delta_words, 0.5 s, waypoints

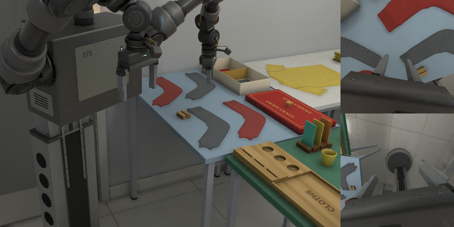R -79 442 1071, 0 100 0, -64 0 -77, 110. L 204 679 1797, 10 99 5, -26 8 -96, 45. Base. Camera 822, 1 43 90, 100 -3 0

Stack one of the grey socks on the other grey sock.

R right 0 L left 81 down 68 away 98 tipaway 3 cw 13 tipleft 4 B500500500
